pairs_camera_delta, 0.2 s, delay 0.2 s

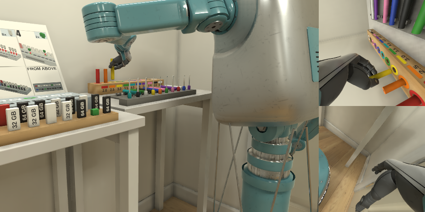R 521 327 1195, -3 98 20, -61 -17 78, 96, tips 15 -12 123, 21 106 124, 4 106 125. L -207 -180 1115, -72 43 54, -54 15 -83, 11, tips 15 -34 124, 24 -60 125, 6 -60 125. Base. Camera 962, 2 -98 -19

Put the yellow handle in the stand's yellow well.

R: position x=+0 y=+0 z=+0 thumb thumb_x=+0 thumb_y=+0 thumb_z=+0 index index_x=+0 index_y=+0 index_z=+0 | L: position x=+1 y=+14 z=+2 rotation rx=-1.5 ry=+0.0 rz=+0.0 grip=-11 thumb thumb_x=+0 thumb_y=-9 thumb_z=-3 index index_x=-1 index_y=+2 index_z=-1 middle middle_x=+0 middle_y=+6 middle_z=-2 | base forward=+0 left=+0 turn_left=+0.0
